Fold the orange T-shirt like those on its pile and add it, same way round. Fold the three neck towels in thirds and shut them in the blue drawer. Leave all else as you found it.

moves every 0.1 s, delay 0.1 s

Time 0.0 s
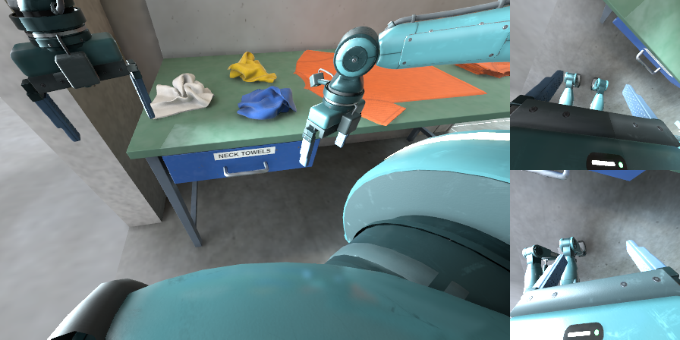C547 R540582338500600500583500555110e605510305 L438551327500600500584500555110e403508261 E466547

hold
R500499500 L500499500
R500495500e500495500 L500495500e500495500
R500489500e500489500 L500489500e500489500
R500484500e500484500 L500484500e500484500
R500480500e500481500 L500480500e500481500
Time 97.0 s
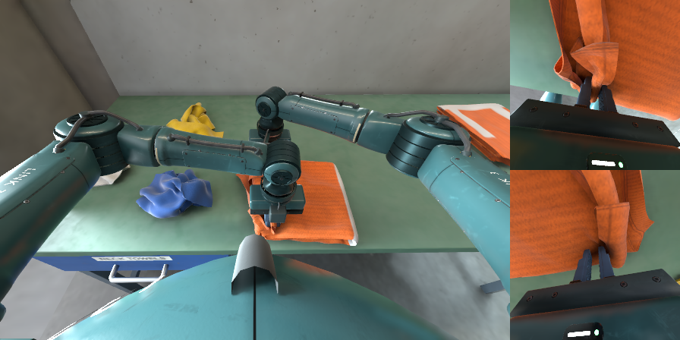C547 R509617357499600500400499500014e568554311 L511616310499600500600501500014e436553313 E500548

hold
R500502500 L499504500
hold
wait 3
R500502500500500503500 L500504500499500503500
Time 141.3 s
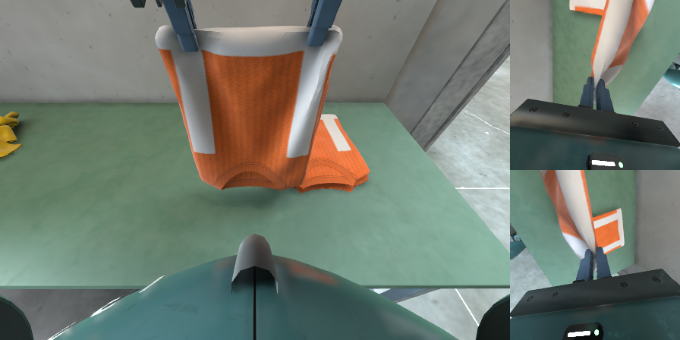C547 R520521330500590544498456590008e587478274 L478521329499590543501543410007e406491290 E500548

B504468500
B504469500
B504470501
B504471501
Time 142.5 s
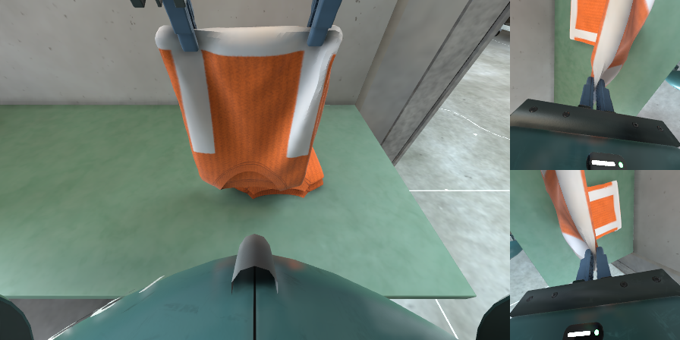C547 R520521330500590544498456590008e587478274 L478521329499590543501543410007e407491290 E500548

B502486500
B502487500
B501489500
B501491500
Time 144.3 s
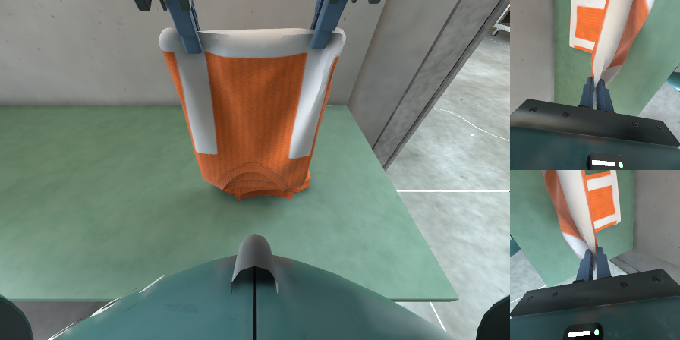C547 R522522330500590544498456590008e590479274 L480522329499590543501543410007e409491291 E500548

R510509506 L510510503501499500500
R509513510 L508513506
R506515516501500500500 L505516512
R503516520 L503516518
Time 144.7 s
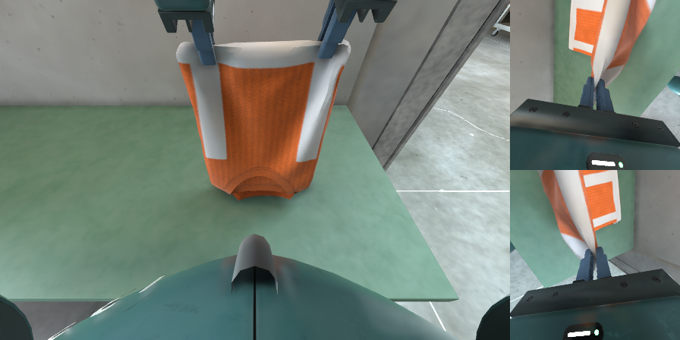C547 R525527333499590544497456590008e593482275 L484527331498590544502544410007e412492293 E500548

R502516522e498505509 L502516522501500500500
R501515522501500500500 L501515522
R501514521 L500515522
R501516522 L500515522501500500500
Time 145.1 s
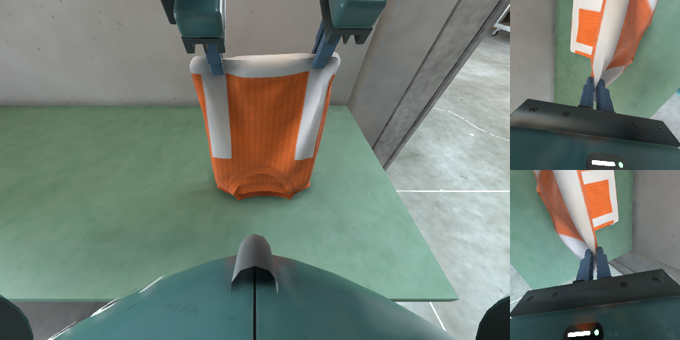C547 R526534343499589545497455589008e592485281 L484535342498589545503545411007e414497298 E500548

R500517522 L500517522e503507506
R500517521501500500500 L500517521
R499517520 L499517520501501500500
R500518521 L499518520
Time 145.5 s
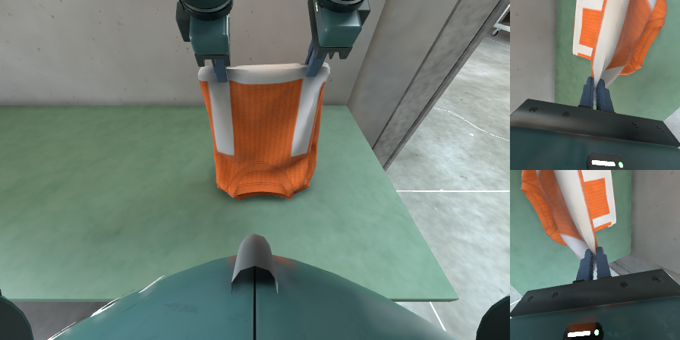C547 R526541352499589545497455589008e591488285 L485541350498589545503545411007e415500300 E500548

R499518520501500500500e493507510 L499518520
R499518520e493507509 L499518520501500500500
R499518520e493508511 L499518519
R499519520e493510512 L499519520
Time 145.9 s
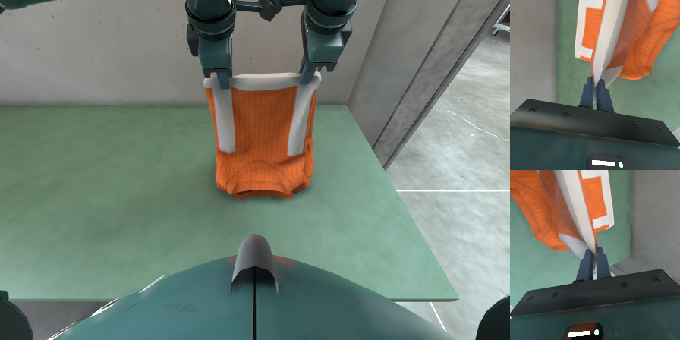C547 R526549360499589546497454589008e588492290 L484549359499589546503546411007e416504303 E500548

R500519520501500500500e493510511 L499519520
R500519520 L499519519
R499518519 L499518519501500500500
R499518519 L499518520
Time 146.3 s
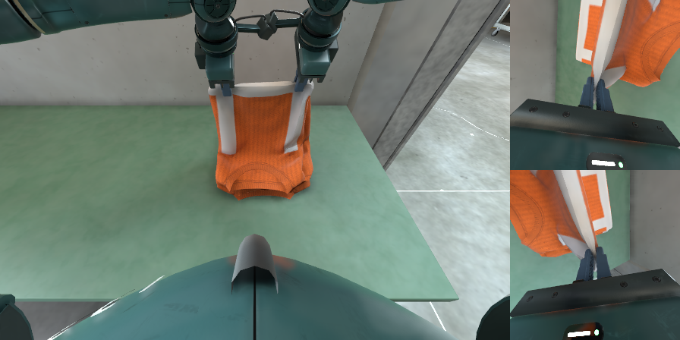C547 R526557369499589546497454589008e584496296 L484557368498589546503546411007e418510306 E500548

R499518520501500500500 L499518520
R499518520 L499518520501501500500
R500518520501500500500 L499519519502501500500
R499518520502500500500 L499519520e508509505
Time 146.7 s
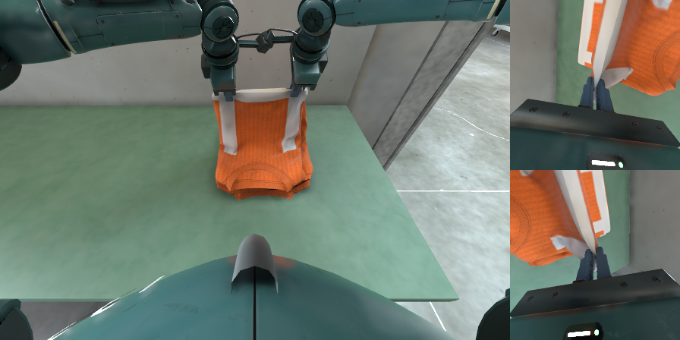C547 R525566379499588547497453588008e580504302 L484567378499588547502547412007e422516310 E500548

R500519520 L499518520
R500518520502500500500e489512509 L499517520502500500500
R500518520e489513508 L499518520
R499517520e487515509 L499518520
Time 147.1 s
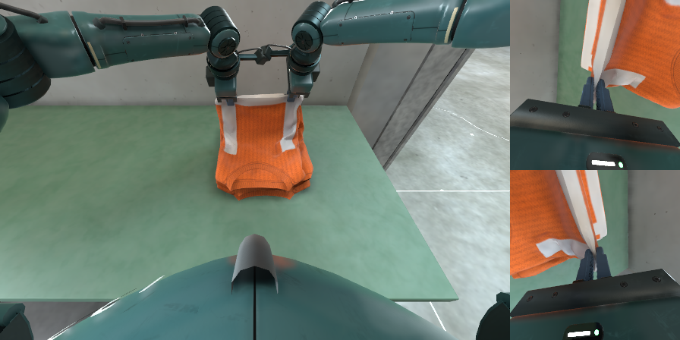C547 R525574387499587549497451587008e576509305 L483574385499587549503549413007e425520311 E500548

R499519520501501501500 L499519520501500500500
R499519520502500501500 L500519520502500500500
R500519520502500500500 L499519519502500501500
R500518519502500500500 L499518518502500501500
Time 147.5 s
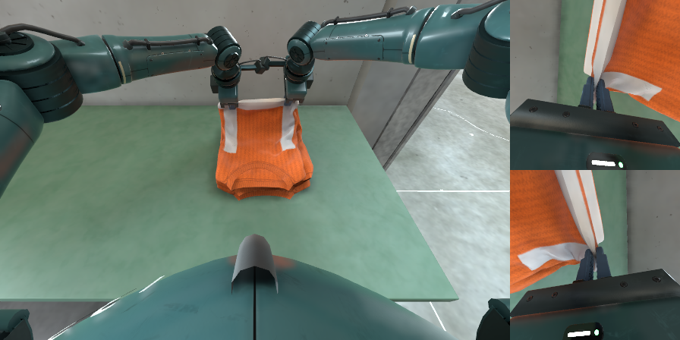C547 R525583397498586550497450586008e570518310 L483583395498586550503550414007e432528314 E500548

R499519518502500500500 L499519519502500500500
R499520518502500500500 L499521518502500500500
R499520518502500500500 L499521518502500500500
R500520518502500500500 L499520517502501500500
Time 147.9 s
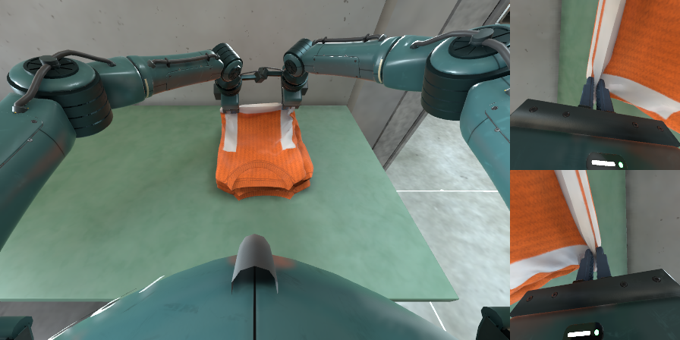C547 R525591404498585552497448585008e565525312 L483591402498585552503552415007e437533315 E500548

R500520516502500500500 L500519515502501500500
R499518513502500500500 L499518513502500500500
R499516510502500500500 L499516511502500500500
R500514508502500500500 L499514509502500501500
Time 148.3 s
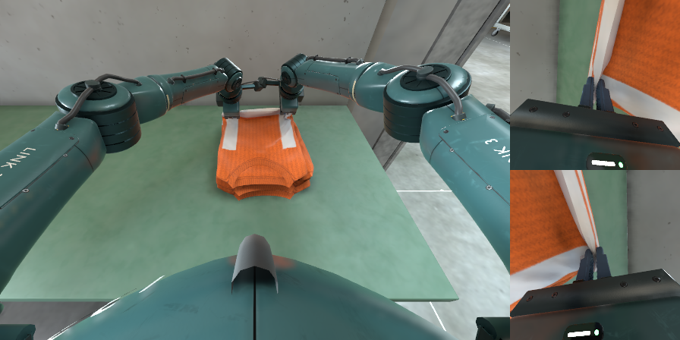C547 R524599410498584554497446584008e557536314 L482599408499584554503554416007e445541315 E500548

R500512507 L500512507502500501500
R500510506502501500500 L500510505502500500500
R500508504 L499508504
R500506502 L500507503
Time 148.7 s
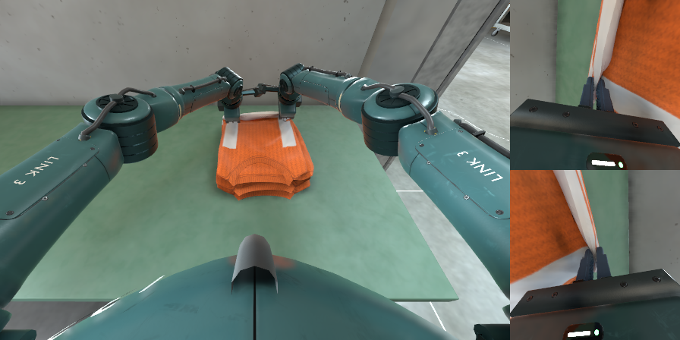C547 R524604413498583556498444583008e551543313 L482604411498583556503556417007e451546314 E500548

R500504501
R500502501
hold
hold
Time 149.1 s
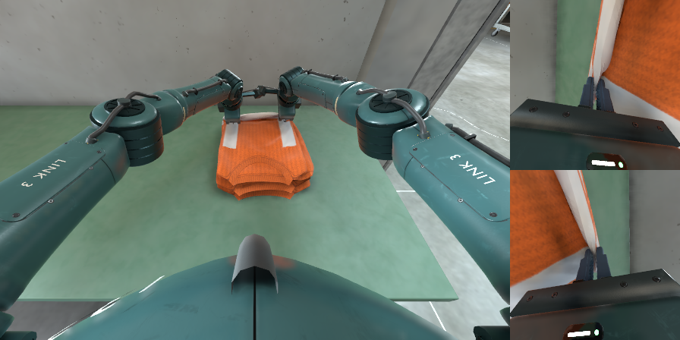C547 R524605413498583556498444583008e550544313 L482605412498583556503556417007e452547314 E500548

hold
hold
R500501501
R500502501
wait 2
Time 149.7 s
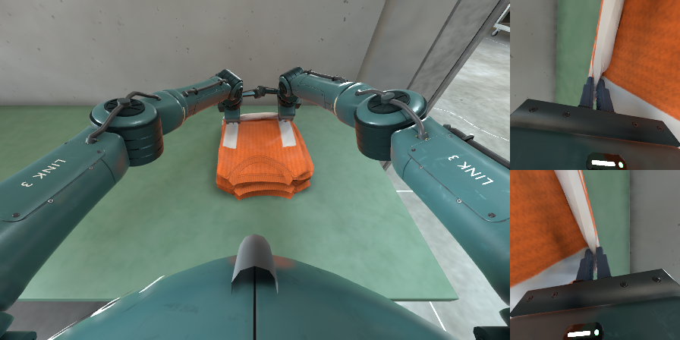C547 R524605413498583556498444583008e550544313 L482605412498583556503556417007e452547314 E500548

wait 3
R500499501 L500501500501500500500
R501496502501499500511 L500499501501500500512
R501494504502499500500 L500497503
R501493505502500500500 L500495505502500500500
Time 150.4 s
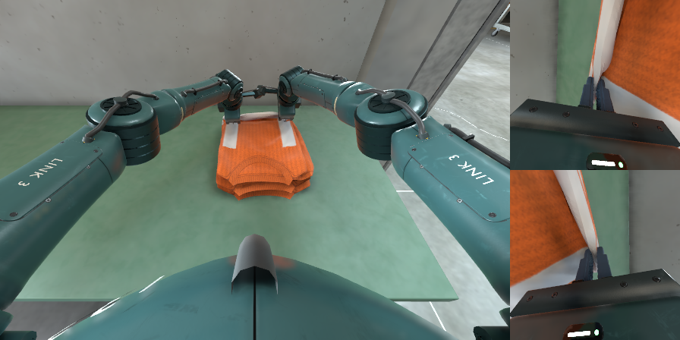C547 R524604414498582557497443582018e551543313 L482604412498582557503557418014e452546314 E500548

R500493507504500500500 L501494506504500501500
R500493508506500500500 L500494509506500501500
R501494511508500500500 L501495512508500500500
R500495514510500500511 L500495514509500500511
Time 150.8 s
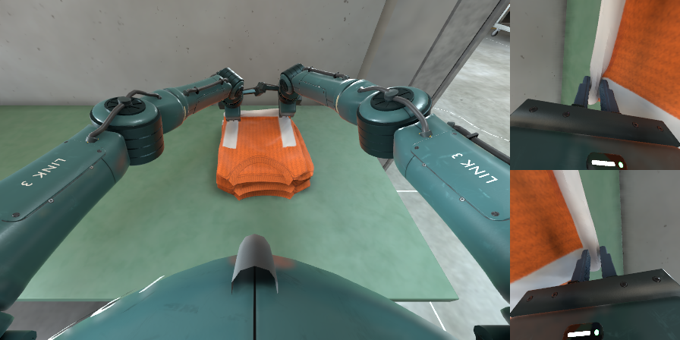C547 R524601417498578562497438578019e551543313 L483602415498578562502562422019e453547314 E500548

R499496515510500500500 L499496514510500500500
R500496514510500500500 L500497513511500500500
R500496512511500500500 L501497512511500501500
R501495510510500500500 L501495510510500501500
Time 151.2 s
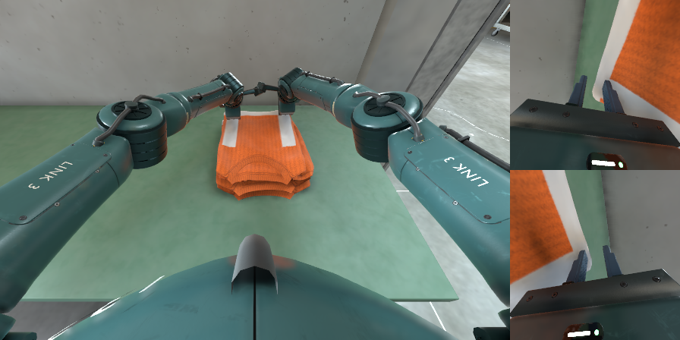C547 R524599423498568573497427568030e549545313 L483600421498568574502574432030e454548313 E500548

R501492506506500501500 L501492505
R500489501 L499488501
R499486497499500500500 L499485497499500500500e488484503
R500485494498500499500 L499485495498500500500e487483503
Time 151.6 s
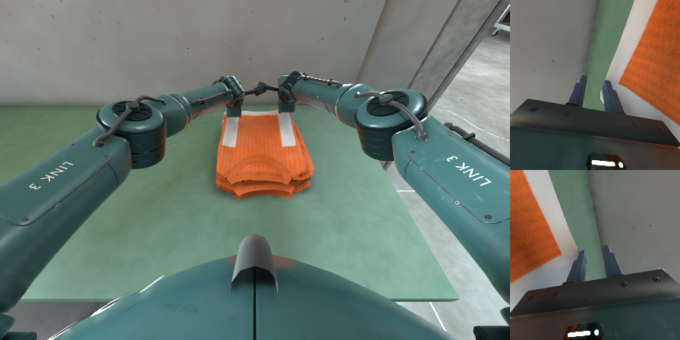C547 R524596425497562578498422562030e551543313 L483597423497563578502578437030e453547314 E500548

R500485493498500500500 L500485494498500500500e488483502
R500485494498500500500 L500486493498500499500
R500485494498500500500 L500485493498500500500
R500486493498500500500 L499485494498500500500
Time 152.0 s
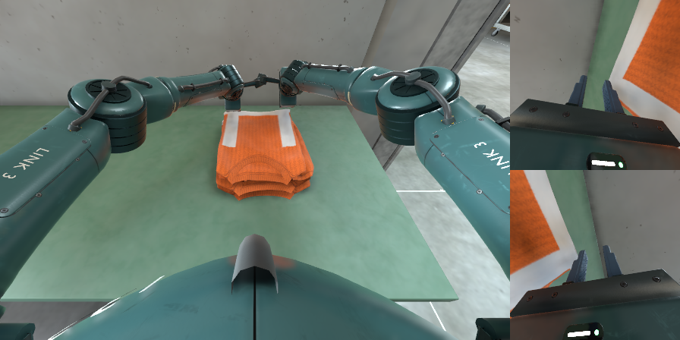C547 R524589422498565576497424565030e557535314 L482590420497565576502576435030e446538315 E500548

R500487494498500500500 L500487494498500500500
R499489494498500500500 L500490495
R499493496 L501493496499500500500
R501495498 L500494497499500500500
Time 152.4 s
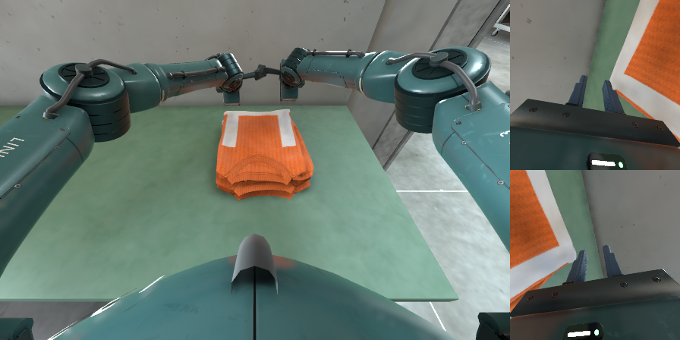C547 R524584419498566575497425566030e559531313 L483585418497566575502575434030e443535315 E500548

R500498498
hold
R500500500
hold
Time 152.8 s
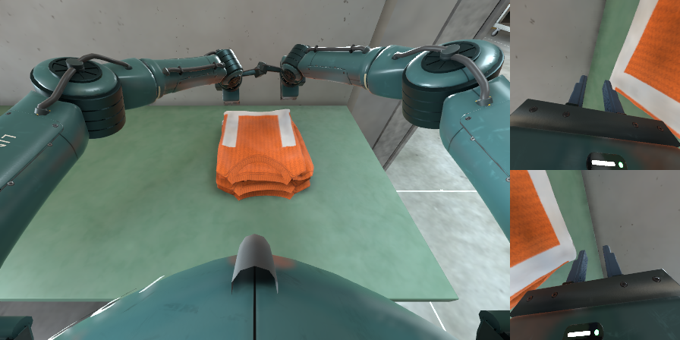C547 R524583419498567574498425567030e561529313 L482583417497567574502574433030e442534315 E500548

hold
hold
hold
R500499500
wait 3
R502499495498501501500 L497498495498499499500
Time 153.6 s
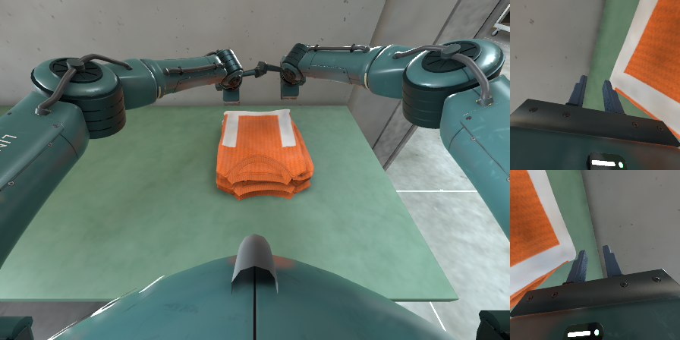C547 R524582419498567574497425567030e561529313 L483583417497567574502574433030e442534315 E500548

R505497489496503502500e509487497 L493496490496498498500
R509493482494505503500 L488493484495497497500
R511492476492506504505 L484491478493495496504
R514491470490507505500 L480489472491494495500
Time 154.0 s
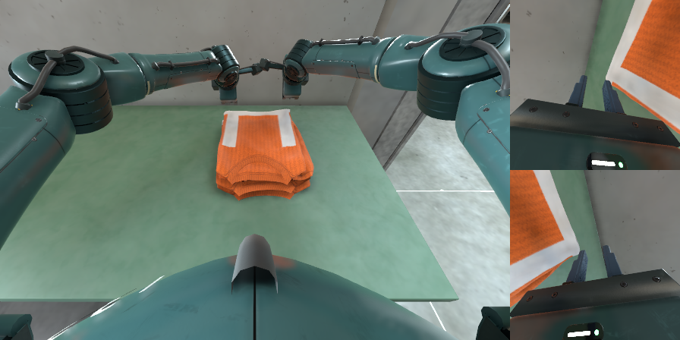C547 R526581414499570571502429570030e564524312 L480582413497571571506571430030e437531315 E500548

R516490465489509506500 L477488468489494494500
R518490463488510506500e527479488 L475489466488493493500e465483489
R519491463488509506504e526481487 L475491465488493493505e467484488
R520494463487509506500e525485487 L475492464488493494500
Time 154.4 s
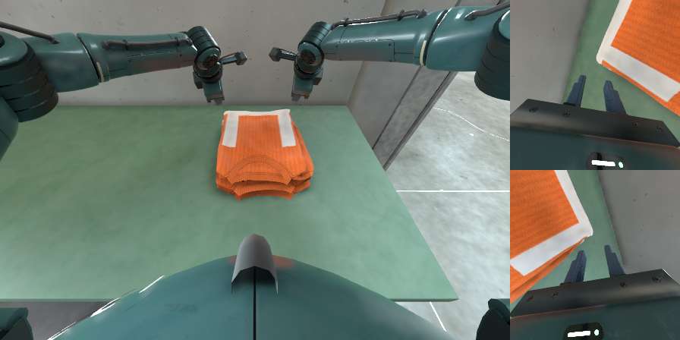C547 R534576398501582558519443580039e579513306 L469576398498582558520557420038e418522310 E500548

R521496462487510506500 L475494464488493494500
R521498462488509505500 L475497464488492494500
R522499462489508504500 L474500463489492495500
R524501462489508503500 L472501462490493497500
